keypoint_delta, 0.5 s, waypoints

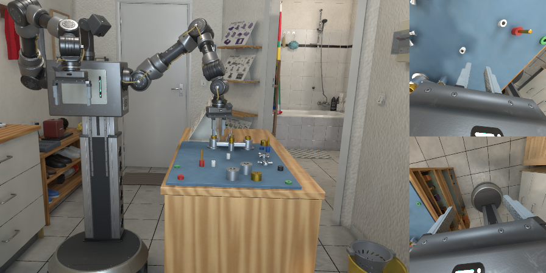R -506 148 1255, 0 100 0, -100 0 -3, 110. L 69 294 1453, 0 100 0, -97 0 -24, 30. Base. Camera 1292, 1 21 98, 100 -3 0

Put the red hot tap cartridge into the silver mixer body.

R500500500500500500500500500 L431506384499500498499501498 B500500500
